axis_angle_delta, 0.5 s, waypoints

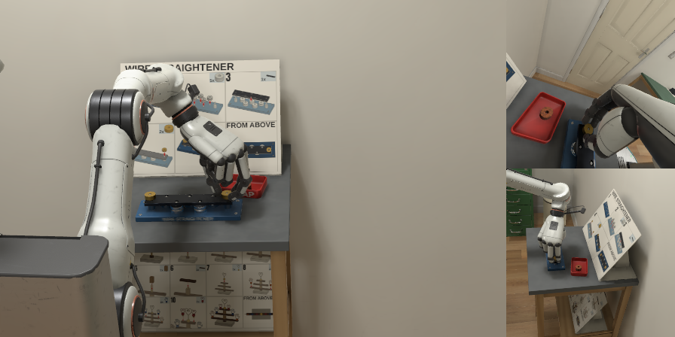R 687 -114 61, 2 0 -100, -31 -95 0, 17, tips 15 46 175, 35 82 177, 9 87 179, -15 61 79, -32 60 72. Camera -1057 -428 994, 89 13 -45, 12 -99 -4

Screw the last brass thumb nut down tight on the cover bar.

position: -0.2 0.1 1.6; rotation: -0.11 -0.04 0.99 4.2; gripper: 4.9; thumb: 0.5 -1.7 0.1; index: -0.1 2.2 0.0; middle: 0.0 1.7 -0.1; ring: 0.0 -0.1 0.6; little: 0.1 -0.4 0.6
